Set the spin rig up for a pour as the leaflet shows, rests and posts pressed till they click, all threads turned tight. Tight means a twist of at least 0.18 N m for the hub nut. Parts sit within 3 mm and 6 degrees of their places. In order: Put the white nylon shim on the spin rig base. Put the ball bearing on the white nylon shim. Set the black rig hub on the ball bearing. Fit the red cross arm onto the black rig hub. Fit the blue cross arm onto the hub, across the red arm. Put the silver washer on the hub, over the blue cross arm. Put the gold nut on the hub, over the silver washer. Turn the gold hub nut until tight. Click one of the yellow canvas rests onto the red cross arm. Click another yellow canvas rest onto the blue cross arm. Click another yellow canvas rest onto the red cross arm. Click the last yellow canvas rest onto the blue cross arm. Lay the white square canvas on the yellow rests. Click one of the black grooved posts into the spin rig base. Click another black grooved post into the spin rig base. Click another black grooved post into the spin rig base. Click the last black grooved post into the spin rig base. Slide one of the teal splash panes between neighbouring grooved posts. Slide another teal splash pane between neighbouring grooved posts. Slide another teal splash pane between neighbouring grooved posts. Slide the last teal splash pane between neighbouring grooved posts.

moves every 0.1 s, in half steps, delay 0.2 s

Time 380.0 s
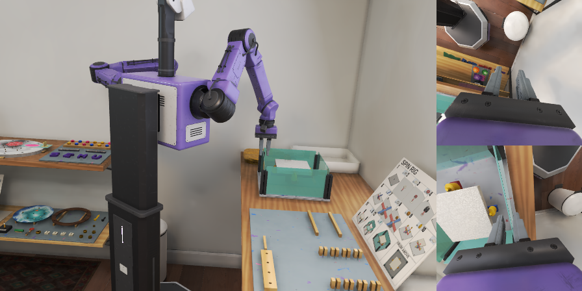C516 R559623657501600501400500508020e524502622 L440592735500600500490500600033e361548710

R500436498
R500462500
hold
hold
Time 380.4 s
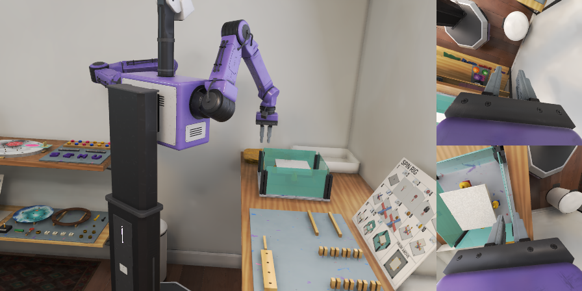C516 R559610657501600501400501508020e518496615 L440592735500600500490500600033e361548710

hold
hold
hold
hold
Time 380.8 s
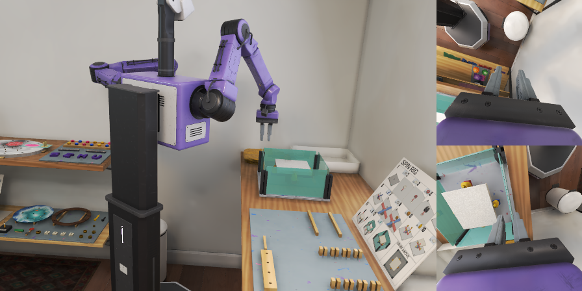C516 R559608657500600500400500508020e517495614 L440592735500600500490500600033e361548710

hold
hold
hold
hold
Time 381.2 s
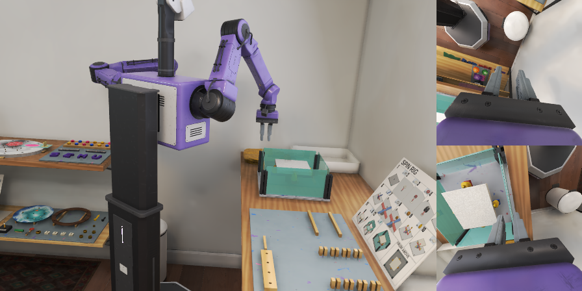C516 R559608657500600500400500508020e517495614 L440592735500600500490500600033e361548710

hold
hold
hold
hold
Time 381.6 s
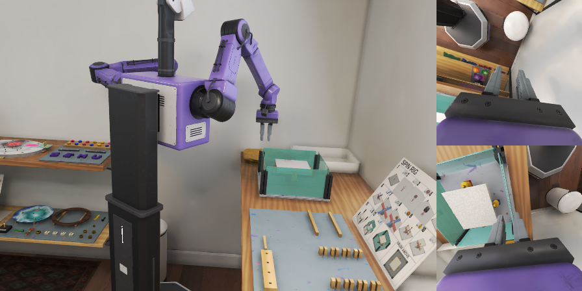C516 R559608657500600500400500508020e517495614 L440592735500600500490500600033e361548710

done
